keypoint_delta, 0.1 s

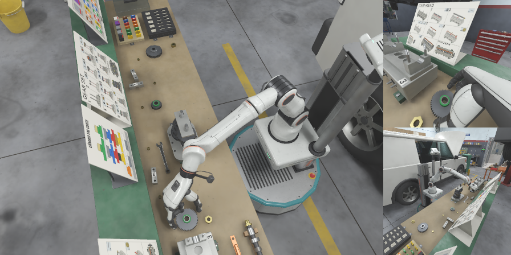R -12 1209 307, 27 89 -38, -82 1 -57, 67, tips 22 6 177, 21 127 178, 9 62 106, -14 57 94, -30 56 85. Base. Camera 2060, 1 85 52, 100 -1 0

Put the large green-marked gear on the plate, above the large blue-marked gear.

R500511499502501502495500497t500500500i500500500m500500500r500500500l501500500 B500500500
